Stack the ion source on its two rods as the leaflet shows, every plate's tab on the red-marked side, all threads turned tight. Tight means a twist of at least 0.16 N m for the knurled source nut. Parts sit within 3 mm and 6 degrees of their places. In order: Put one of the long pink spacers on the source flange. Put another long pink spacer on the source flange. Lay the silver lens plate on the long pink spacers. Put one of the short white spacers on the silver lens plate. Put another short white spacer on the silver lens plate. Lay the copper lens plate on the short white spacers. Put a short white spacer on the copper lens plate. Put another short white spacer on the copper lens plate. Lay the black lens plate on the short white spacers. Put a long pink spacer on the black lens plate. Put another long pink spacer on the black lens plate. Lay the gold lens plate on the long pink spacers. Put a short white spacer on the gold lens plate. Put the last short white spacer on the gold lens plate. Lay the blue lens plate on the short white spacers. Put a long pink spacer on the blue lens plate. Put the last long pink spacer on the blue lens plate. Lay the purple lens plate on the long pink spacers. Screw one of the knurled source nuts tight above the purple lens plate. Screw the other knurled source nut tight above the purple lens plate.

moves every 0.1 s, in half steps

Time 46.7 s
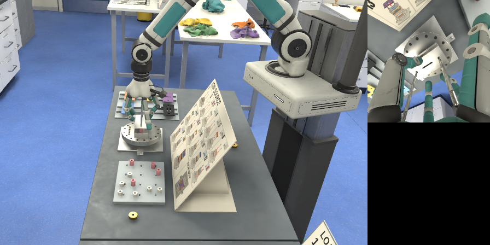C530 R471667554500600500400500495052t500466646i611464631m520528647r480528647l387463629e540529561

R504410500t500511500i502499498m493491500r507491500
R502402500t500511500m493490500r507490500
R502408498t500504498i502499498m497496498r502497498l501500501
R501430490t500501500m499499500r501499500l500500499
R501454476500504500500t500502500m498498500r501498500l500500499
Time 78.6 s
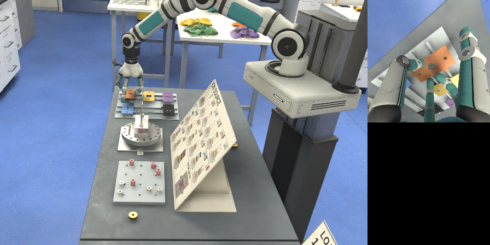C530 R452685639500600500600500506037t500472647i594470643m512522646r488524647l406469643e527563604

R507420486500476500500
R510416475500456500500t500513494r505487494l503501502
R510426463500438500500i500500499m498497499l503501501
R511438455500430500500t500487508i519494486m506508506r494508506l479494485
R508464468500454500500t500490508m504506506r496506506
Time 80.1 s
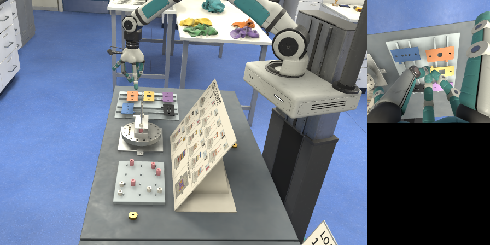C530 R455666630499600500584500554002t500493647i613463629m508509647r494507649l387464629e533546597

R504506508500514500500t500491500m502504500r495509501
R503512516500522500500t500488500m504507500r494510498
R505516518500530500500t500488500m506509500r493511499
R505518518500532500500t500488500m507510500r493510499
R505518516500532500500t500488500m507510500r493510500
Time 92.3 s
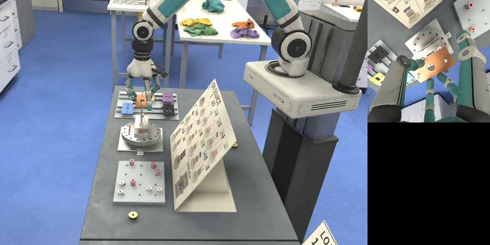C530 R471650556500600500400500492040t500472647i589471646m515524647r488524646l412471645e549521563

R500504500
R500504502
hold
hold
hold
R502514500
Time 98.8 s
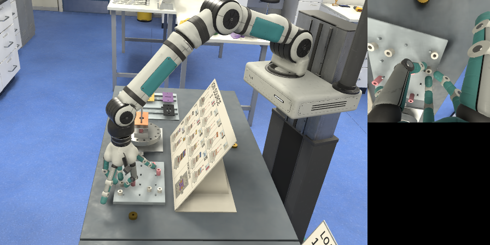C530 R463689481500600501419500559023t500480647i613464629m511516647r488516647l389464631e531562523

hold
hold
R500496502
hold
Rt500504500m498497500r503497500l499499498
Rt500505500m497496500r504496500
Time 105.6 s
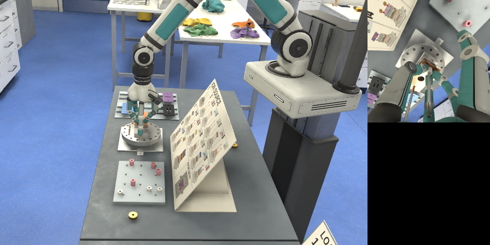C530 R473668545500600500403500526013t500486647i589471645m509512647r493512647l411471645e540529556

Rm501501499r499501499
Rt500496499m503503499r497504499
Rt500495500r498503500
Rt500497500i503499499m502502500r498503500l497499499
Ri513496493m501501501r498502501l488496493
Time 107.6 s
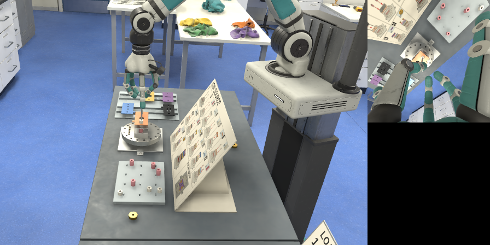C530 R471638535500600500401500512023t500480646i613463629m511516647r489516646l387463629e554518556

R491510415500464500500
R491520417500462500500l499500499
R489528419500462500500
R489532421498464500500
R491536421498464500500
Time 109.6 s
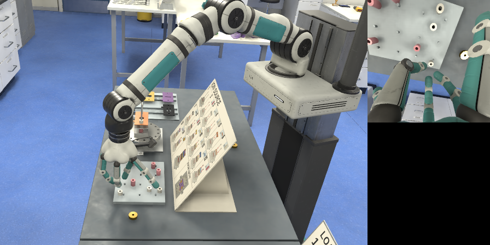C530 R463680472500600500440500420023t500480646i613463629m511516647r489516646l387463629e534560520

hold
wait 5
R502508500
R504520496500498500500
R504530494500496500500
R504536496500494500500
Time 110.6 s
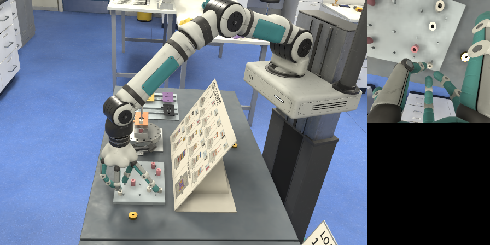C530 R463684471500600500441500419023t500480646i613463629m511516647r489516646l387463629e533564519

R502532500
R502524502
hold
R502502504
hold
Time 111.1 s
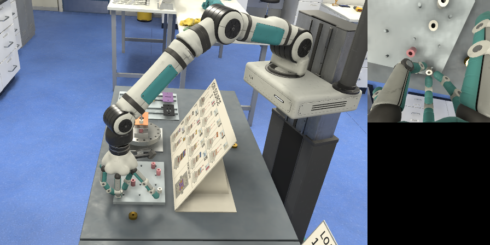C530 R463689471500600500443500418023t500480646i613463629m511516647r489516646l387463629e532567518

hold
Rt500501500m499499500r501499500
Rt500504500m497496500r503496500
R502498502
Rt500504500m497496500r503496500
Rt500504500m497495500r503496500
Rt500504500m497496500r503496500
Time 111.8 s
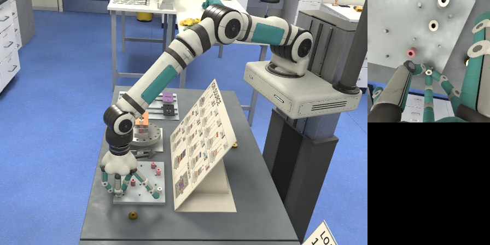C530 R463689471500600500443500418013t500485646i613463629m508512647r492512647l387463629e532567518

Rt500499500r502497500
Rt500503498i499500501m498497498r502497498l501500501
Rt500507496i495502505m497495496r504495496l503501503
Rt500510495i494502505m496494495r505494495l507502506
Ri494502505r504495496l508503507
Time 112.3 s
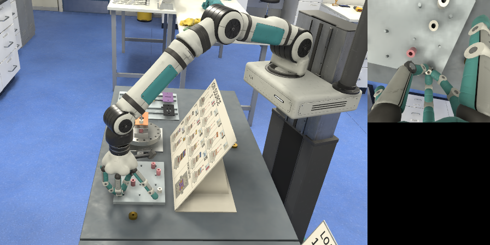C530 R463689471500600500443500418010t500486646i608465633m508510647r493510647l391464633e532567518

Rt500509495i494502505m495494496r504494496l507502506
R502494502i494502505l506502505
R502478502i494502505l506502505
R502458504i494502504
R501440516500502502500
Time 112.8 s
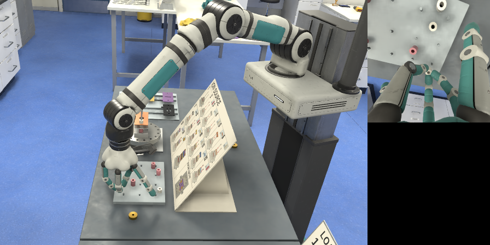C530 R463684471500600500443500418010t500486646i600468640m508510647r493510647l399467640e533564519

R502432532500504500500
R507430555500510500500i495501503
R509432575500516500500i494502503
R509434585500518500500
R509440589500518498500
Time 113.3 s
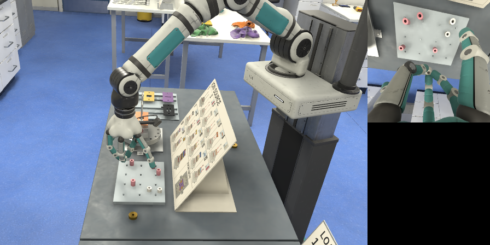C530 R465666488499600500433499426010t500486646i593470643m508510647r493510647l400467640e537545528

R511444591500518498500i496501502r504493496
R510446593500518500500
R510448593500518500500
R510452595502518498500
R510454595502518498500
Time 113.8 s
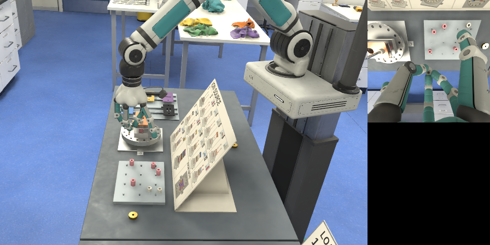C530 R467653513500600500421500438010t500486646i590471645m507510647r493510647l400467640e543530542

R510456597500518500500
R510456599500518500500
R510458599502518498500
R510462599502518498500
R510466599500520500500
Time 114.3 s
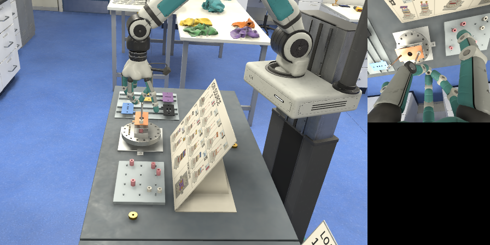C530 R469642539500600500412500452010t500486646i590471645m507510647r493510647l400467640e550521555

R512470601500520500500
R512476601502516500500
R511490591502512500500
R507502575500508500500
R505516546
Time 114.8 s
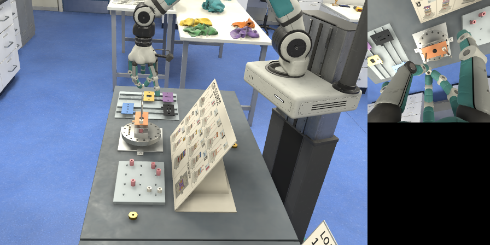C530 R471639561499600499407499463010t500486646i590471645m507510647r493510647l400467640e555517565

R505526520m494495496
R504520506
R502508502502500500500
R502500500
hold
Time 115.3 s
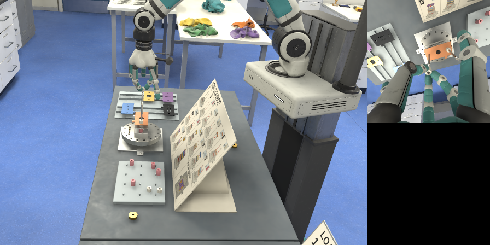C530 R472643563500600500407500463010t500486646i590471645m507510647r492510647l400467640e553518565

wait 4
R502500500
hold
hold
hold
R502500500t500512493m494491494r507490493
R502502500t500513492m493490493r508489492
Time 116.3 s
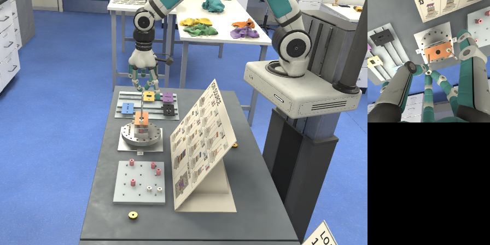C530 R472643563500600500407500463010t500486646i590471645m507510646r492510647l400467640e553518565

R502506500
R502508500
R502510500t500513493
R502510502
R502510502
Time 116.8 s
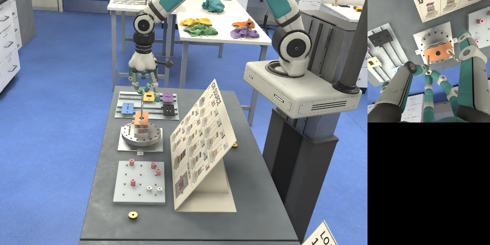C530 R472646563500600500407500463009t500487646i590471645m507510646r493510646l400467640e551519565

R502508502
R502508500
R502510500
R502512500
R502510502
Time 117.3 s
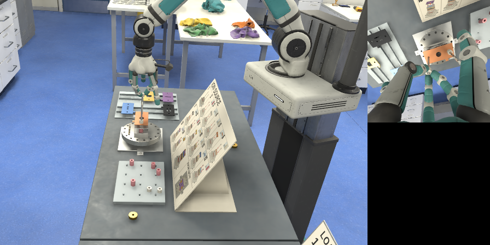C530 R472649563500600500407500463009t500487646i590471645m507510646r493510646l400467640e550521565

R502506502
hold
hold
hold
R502518500
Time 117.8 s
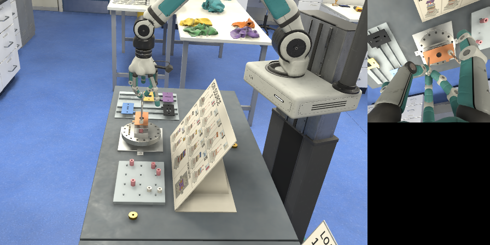C530 R472650563500600500407500463009t500487646i590471645m507510646r493510646l400467640e549521565

R502540500
R502558502
R502564502
R502558502
R502544500t500510494m494493495r506492494
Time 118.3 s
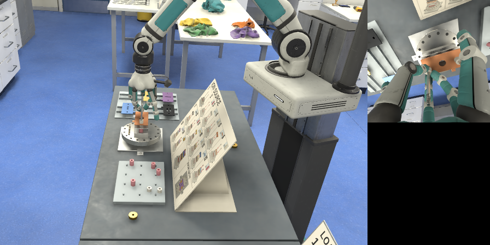C530 R472666563500600500407500463009t500487646i590471645m507510646r493510646l400467640e541527565

R502522500t500503498m498498498r502497498
R502506500t500499500m500501500r499500500
Rr499501500
Rt500499500m500501500
Rm501501500r500501500
Rt500497500m502502500r498502500
Rt500495500m503503500r497504500
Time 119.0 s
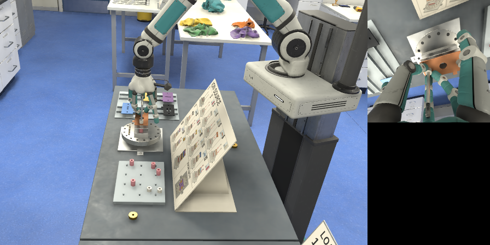C530 R472668563500600500407500463013t500484646i590471645m508511647r491512647l400467640e540529565

Rt500496500r498503500
Rt500499500i511496494m502503500r498503500l494498495
Ri513496492
Ri513496492l493498494
Rt500499500i512496491l491497493
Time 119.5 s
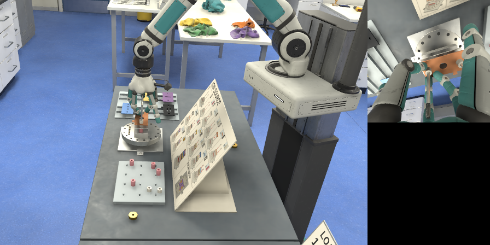C530 R472668563500600500407500463022t500481646i601467639m511515646r489515646l395466636e540529565

Rt500499500i511497491l493498494
Ri509497493
R502494502l497499498
R502476502
R502454500
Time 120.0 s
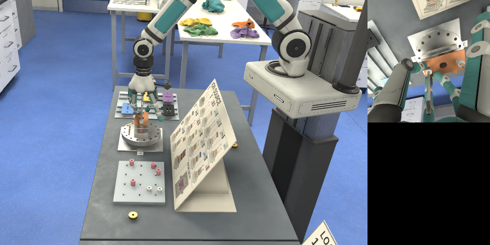C530 R472666563500600500407500463023t500480646i613463629m511515646r488516647l387463629e541528565

R502426500
R502406500t500498500m501502500r499502500l499500499
R502404502t500495500m504505500r497505500
R506416508500502500500t500491500m506508500r495507500l498499498
R514444527500504500500t500489500m507509500r493509500
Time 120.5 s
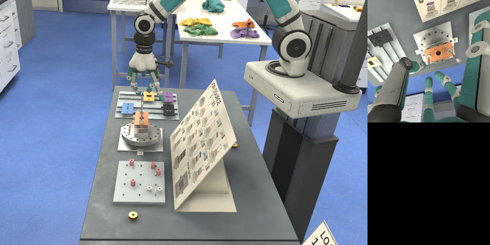C530 R472644563499600500407499464032t500476646i612463629m514519646r486519646l389464631e553518565

R525474548500506498500t500489500m507510500r493510500
R538506570498510498500t500492500l499500499
R545526585500512500500
R547542589500512500500
R547550587500514500500
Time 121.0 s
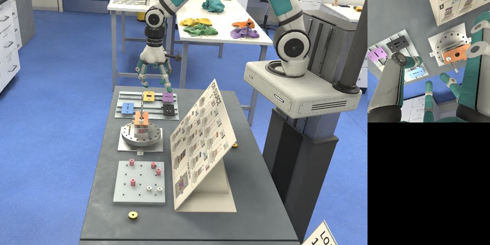C530 R481646582500600500404500472055t500464646i612463629m521529646r479529646l389464631e557516572

R545558585500514500500l498499498
R545560581502514500500
R543566577502514500500
R540570573502514500500l499500499
R534574564502512500500
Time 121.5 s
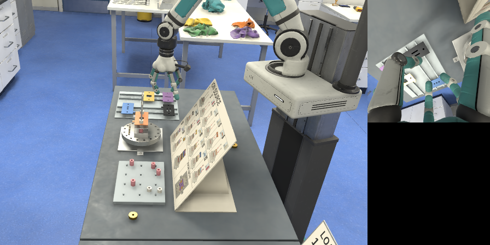C530 R491662601500600500401500484055t500464646i612463629m521529646r479529646l387463629e552521584

R529576552500510500500
R520564533500506500500
R511546515
R504524502l498499498
R502510500
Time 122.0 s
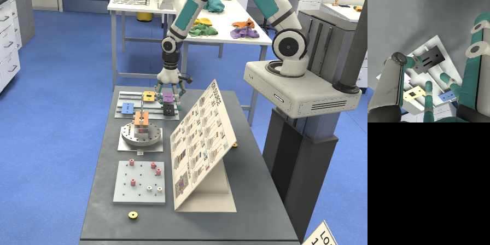C530 R496679611500600499401500490056t500464646i612463629m521529646r479529646l389464631e545529591

hold
Rl499500499
hold
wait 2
R502508494500502500500
R505520490500504500500l498499498
